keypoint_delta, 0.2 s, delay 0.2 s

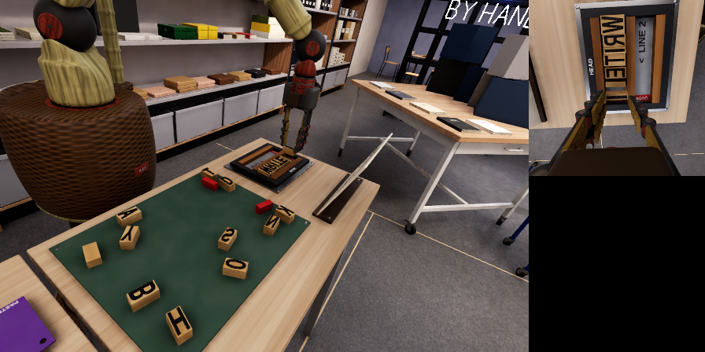R 128 345 764, 0 100 0, -82 0 57, 41. Base. Camera 411, 6 53 84, 99 -12 0

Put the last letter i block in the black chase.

R501503499495500503503500498 B500500500
